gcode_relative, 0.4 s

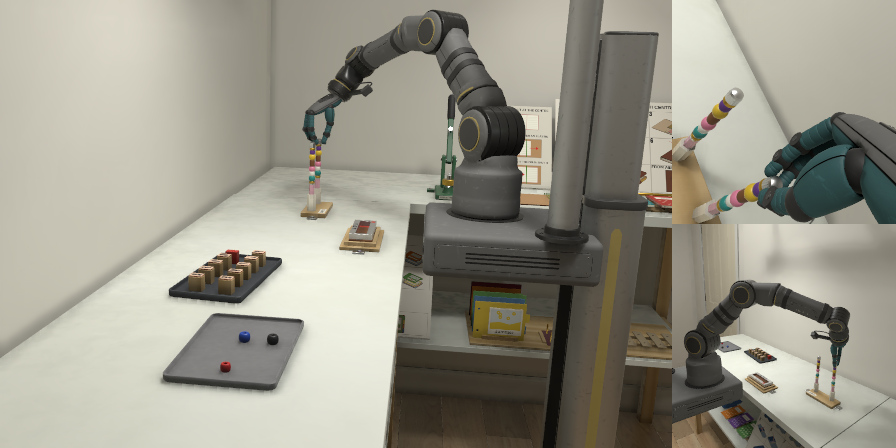R 444 -334 973, 0 0 -100, 90 43 0, 8, tips 13 28 105, 20 49 105, 5 49 106. Base. Camera 181 1403 1174, 12 -97 -23, -99 -13 3

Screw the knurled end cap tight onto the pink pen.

G91 G1 X1.0 Y1.6 Z0.2 A-0.1 B0.0 C-43.1 S0.0
M100 (thumb) 0.0 4.1 -2.0
M100 (index) -0.3 -2.0 -1.4
M100 (middle) 0.1 -1.0 -1.4
